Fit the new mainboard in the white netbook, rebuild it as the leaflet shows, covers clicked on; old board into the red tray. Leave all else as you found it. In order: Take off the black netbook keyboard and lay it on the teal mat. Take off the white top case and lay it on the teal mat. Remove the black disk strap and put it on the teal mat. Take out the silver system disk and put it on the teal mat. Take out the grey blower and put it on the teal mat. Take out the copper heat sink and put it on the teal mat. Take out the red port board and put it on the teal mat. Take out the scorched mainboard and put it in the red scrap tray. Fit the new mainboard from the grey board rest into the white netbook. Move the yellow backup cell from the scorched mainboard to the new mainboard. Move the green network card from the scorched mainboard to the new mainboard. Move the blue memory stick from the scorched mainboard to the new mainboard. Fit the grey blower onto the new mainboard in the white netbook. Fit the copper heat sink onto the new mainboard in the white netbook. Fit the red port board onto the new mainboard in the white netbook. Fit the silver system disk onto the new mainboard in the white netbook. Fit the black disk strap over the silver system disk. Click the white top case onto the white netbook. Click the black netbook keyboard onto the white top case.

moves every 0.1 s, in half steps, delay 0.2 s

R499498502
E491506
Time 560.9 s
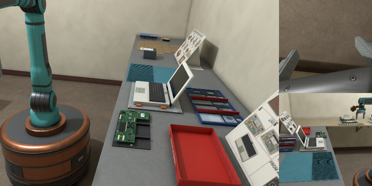C525 R366573415500600500595500532110

E468523
E434546
E400569
E375587
E362596
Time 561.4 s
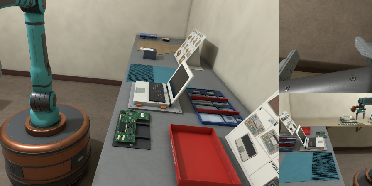C525 R366573415500600500595500532110

E365594
E382582
E412561
hold
hold
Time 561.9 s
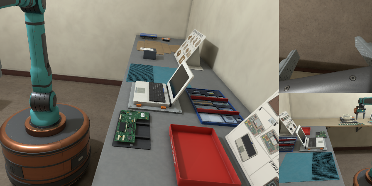C525 R366573415500600500595500532110

hold
hold
hold
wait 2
R517498512
R535500522500502500500
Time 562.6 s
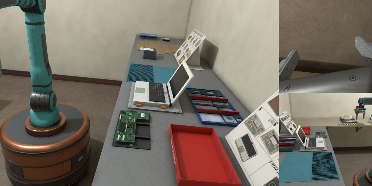C525 R366573415500600500595500532110

R560502535502504501500
R578502545502506501500
R596504554502508501500
R610504564503508499500
R621506570502508499500
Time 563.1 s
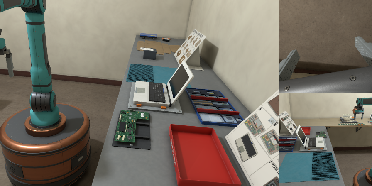C525 R376574420499600501595500530110

R627506570504510499500
R630506572504510499500
R627506573504510499500
R628506573504508499500
R629506573504508499500
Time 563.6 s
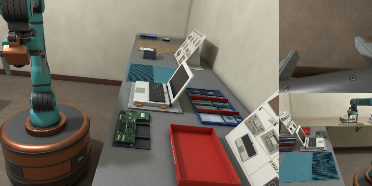C525 R400575434499600503597500523110

R629506574504510499500
R627508574504510499500
R626506574504510499500
R627506572504510499500
R628506572504510499500
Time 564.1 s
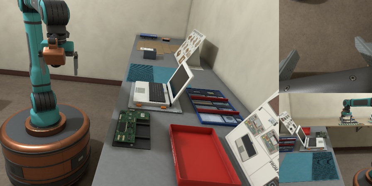C525 R426577448499600506598500517110

R628506573504510499500
R629506573504508499500
R628506573504508499500
R629506573504508498500
R629506572504510498500
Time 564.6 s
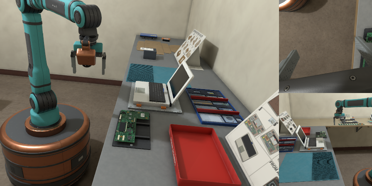C525 R452578462499600508599500511110

R628506572504510498500
R629508572504510498500
R628506572504510498500
R628508573504510500500
R625506571504510500500
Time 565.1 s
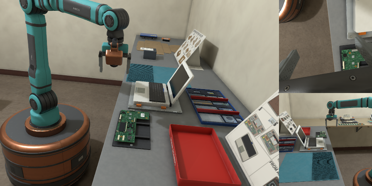C525 R478580477500599510600500504110

R624506571504508500500
R613506565504508498500
R602504558504508498500
R583502547
R563502537
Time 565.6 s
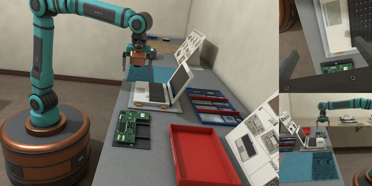C525 R503582490500599512600500498110

R539500523502502498500
R519498513
hold
hold
hold
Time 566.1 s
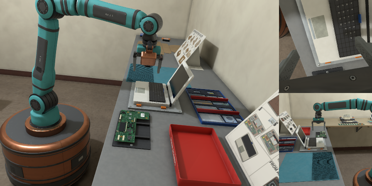C525 R514583496501599513600500496110

hold
hold
R496496500
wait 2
R512502505498500500460
R530510509496500500460
R555522514494500500460
R573534517490500500460
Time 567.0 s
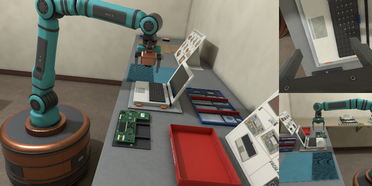C525 R514583496501599513600500496085

R591546520488500501460
R599556524486500501500
R593572522486500501500
R579582519486500501500
R551586512
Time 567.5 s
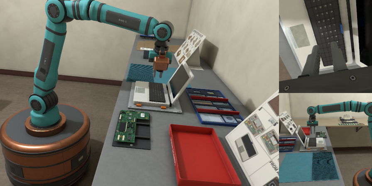C525 R531592500500600506600500496022

R528580507494500498500
R510566502496500498500
R502546502
R498528502
hold
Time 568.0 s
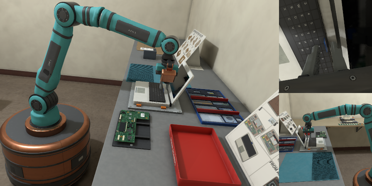C525 R540608502500600500600500496022

hold
hold
hold
R498496502500500500478
hold
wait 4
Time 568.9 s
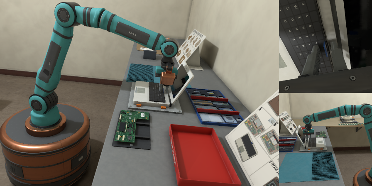C525 R540611502500600500600500496022

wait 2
R496494500
R496490500
R496484500
R496478500
R498476500
R500476502
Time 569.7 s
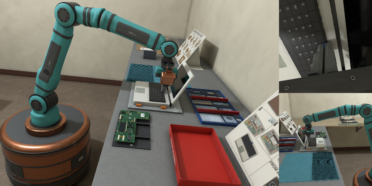C525 R540610502500600500600500496001

R498476502
R498476502
R498478502
hold
hold
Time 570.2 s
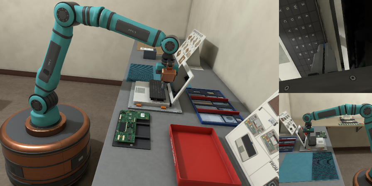C525 R540606502500600500600500496001

hold
hold
R493498518
R488500539
R479500567
R474502587
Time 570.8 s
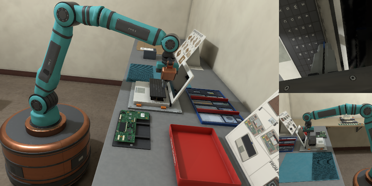C525 R540604502500600500600500496001

R469504609
R465506626
R462506636
R460506640
R460506642
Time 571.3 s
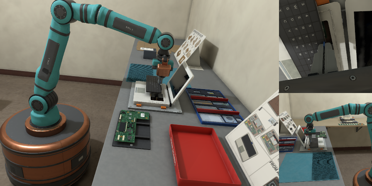C525 R535606520500600500600500496001

R460506644
R460508644
R460506644
R460508642
R462508642
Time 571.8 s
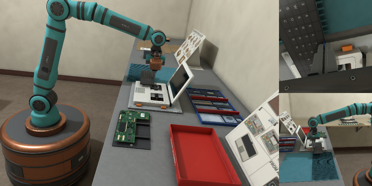C525 R528608548500600499600500496001

R460508644
R460506644
R460506644
R462508644
R462508640
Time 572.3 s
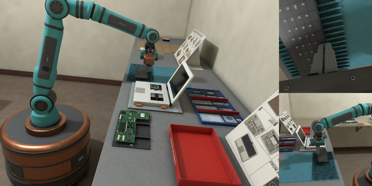C525 R520610577500600499600500496001

R464510632
R469514613
R474518593
R483526561
R491528532
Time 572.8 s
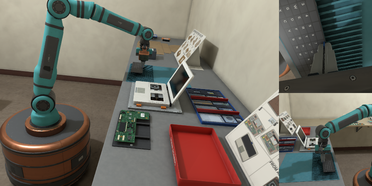C525 R513612604500600499600500496001

R497522512
hold
hold
hold
R498498500
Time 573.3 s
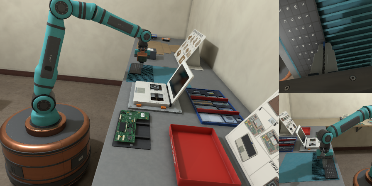C525 R511617612500600500600500496001

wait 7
R498498500500500500521
hold
hold
hold
hold
hold
R498494502
R498478502
R498462496500496498500
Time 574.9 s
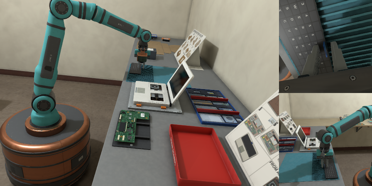C525 R511617612500600500600500496022

R501448472496484496500
R506446442494472492500
R511456412490460492500
R513472390490456490500
R514486379489452489500
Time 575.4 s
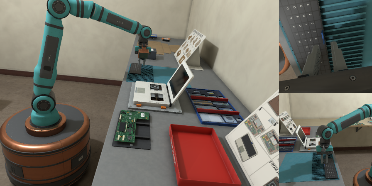C525 R512609607502600498600498505022

R515492375488452488500
R515494376488452489500
R515496377486452490500
R515496375487452489500
R515496375487450490500
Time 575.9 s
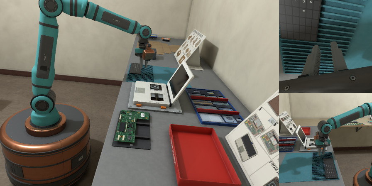C525 R515607582511599493592493538022

R515496376488450489500
R516494378487452487500
R517496378487452488500
R515496378486452488500
R515496377487452490500
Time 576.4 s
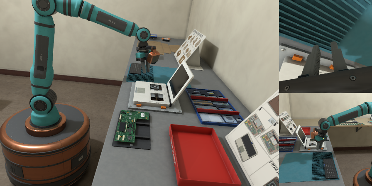C525 R519607557521597491573491568022

R516496378488452489500
R516496378489452488500
R514496379487450487500
R513494379487450489500
R513494381486452489500
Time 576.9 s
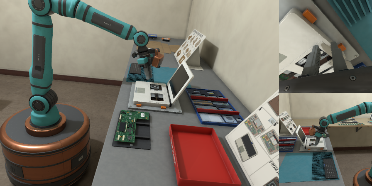C525 R523606532531595492545492589022

R515494387488454490500
R513496396489458491500
R509496414492466492500
R505496434493474493500
R504496461495484495500
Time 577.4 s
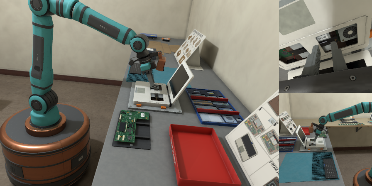C525 R526606509540592496514498599022

hold
hold
hold
hold
R498514500500500500525
R498530500
